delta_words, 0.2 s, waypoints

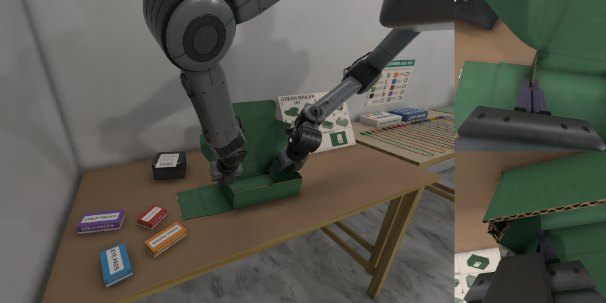R 202 410 730, -16 82 55, -95 2 -32, 35. L -24 417 659, -15 83 54, 96 0 27, 7. Base. Camera 461, -1 41 91, 100 1 0

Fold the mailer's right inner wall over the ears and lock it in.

R right 3 down 4 away 4 tipaway 1 cw 1 tipright 1 close 9 L right 2 down 1 tipaway 0 close 2
